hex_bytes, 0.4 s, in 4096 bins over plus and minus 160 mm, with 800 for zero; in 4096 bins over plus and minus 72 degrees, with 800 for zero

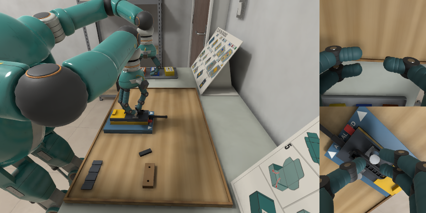R -94 334 520, 0 100 0, -74 0 -68, 17, tips 0 -18 145, 12 16 146, -12 17 147. L -63 314 777, 0 100 0, -100 0 3, 25, tips 0 21 129, 12 -20 131, -12 -20 130. Base. Camera 430, -1 54 84, 100 2 0

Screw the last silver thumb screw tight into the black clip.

7E880080F7FC7FF54ADC0800800800800800800800800800800800800800800800CCE800800800800800800800800800800800800
